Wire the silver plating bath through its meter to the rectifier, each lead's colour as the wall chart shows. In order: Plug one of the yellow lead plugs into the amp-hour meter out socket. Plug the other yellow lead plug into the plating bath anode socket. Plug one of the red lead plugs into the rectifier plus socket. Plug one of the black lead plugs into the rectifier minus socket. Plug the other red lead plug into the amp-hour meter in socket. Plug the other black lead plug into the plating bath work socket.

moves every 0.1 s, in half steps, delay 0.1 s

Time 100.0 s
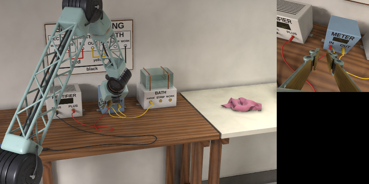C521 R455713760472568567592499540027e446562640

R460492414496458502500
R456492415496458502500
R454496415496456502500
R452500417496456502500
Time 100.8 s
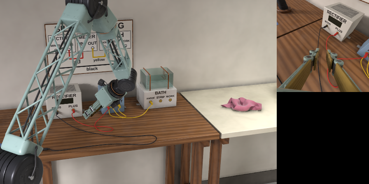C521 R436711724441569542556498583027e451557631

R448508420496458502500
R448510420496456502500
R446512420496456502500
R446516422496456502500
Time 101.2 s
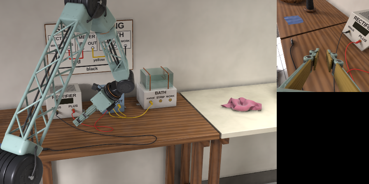C521 R424713706431569521528498596027e450556631

R446518422496458500500
R445522424496458500500
R445526426496458500500
R446530436496460500500
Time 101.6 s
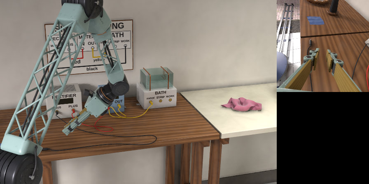C521 R415716691428569504503498600027e447557633

R453532445496466500500
R463532458496476500500
R473532475
R482522488
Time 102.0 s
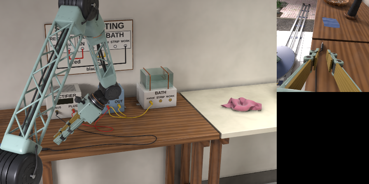C521 R406723681428569488484500599027e443560639

hold
R500500498500498500500
hold
hold
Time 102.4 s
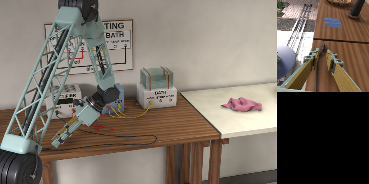C521 R404725680428569487483500598027e443562642

R482502498500502500500
R463506494
R453512492500504500500
R457514491
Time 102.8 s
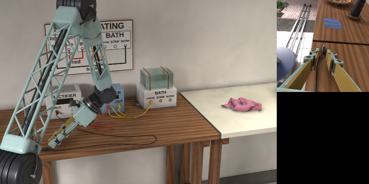C521 R399726679428569488483500599027e441562642

R469516494
R481516496
R494514499
R498508500500500500473
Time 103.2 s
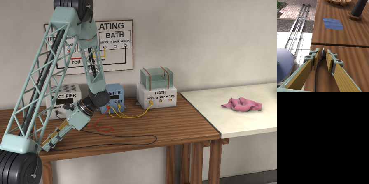C521 R393729678428569489485500599027e437562644

R498504500
hold
hold
hold
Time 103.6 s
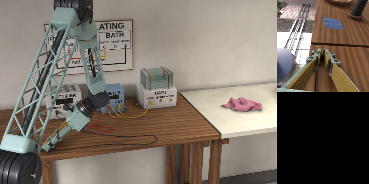C521 R393730678428569489485500599011e437563645

hold
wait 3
R513482507
R530464517500502500500
R558456533500508500500
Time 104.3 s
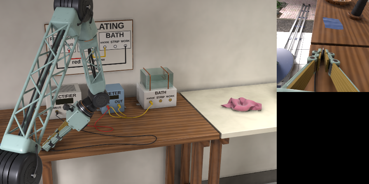C521 R395728679428569489485500599010e438561643

R580464549500516500500
R595470557500522502500
R598478559500526502500
R598484559500528500500
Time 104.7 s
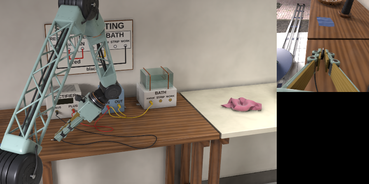C521 R409721688428569496494500600010e445560638

R600486561502530500500
R600488561502530500500
R600490561502530498500
R600492563502530498500
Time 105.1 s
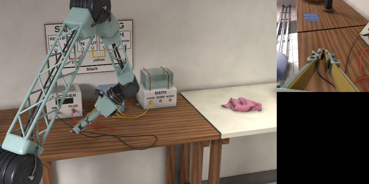C521 R430717700428568509514501599010e456562635

R600494563504530498500
R600496563504530498500
R600496563502532498500
R600496565502532498500
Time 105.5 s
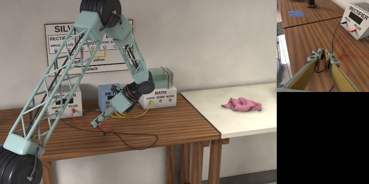C521 R450716713431569523533501595010e465566633

R598498565504532498500
R598498565504530500500
R598498565504532498500
R601500567504532498500
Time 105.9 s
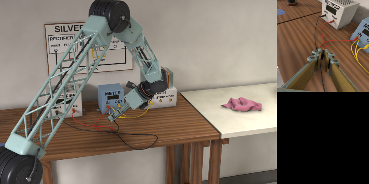C521 R471715727437569536551502586010e473571633

R599500567504532498500
R599502567504532498500
R597502567504532498500
R597502567504532498500
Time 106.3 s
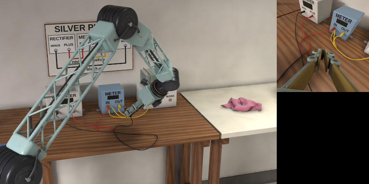C521 R494715742446569549569502573010e482579635

R597502569504532498500
R597504571503532496500
R597504571503534496500
R595506573503534496500
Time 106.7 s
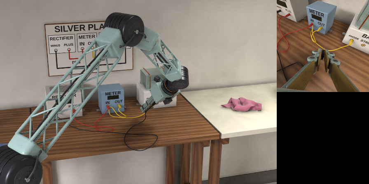C521 R511715754456569557580502560010e486585637

R593506573506532497500
R592506576506532497500
R590508578505534495500
R586508582503532496500
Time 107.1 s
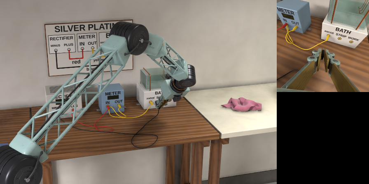C521 R531716770468570564590503543010e491595641

R579512585503530496500
R564514579505520495500
R545514569
R525510553506506497500
